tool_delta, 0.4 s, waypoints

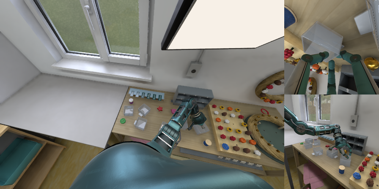R 437 718 305, 55 83 11, -20 0 98, 19, tips 0 -18 153, 16 9 152, -16 9 153. Base. Camera 765, 0 78 62, 100 0 0

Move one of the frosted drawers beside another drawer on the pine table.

R500500500500500500485t500508500i494497500m508495500 B500500500
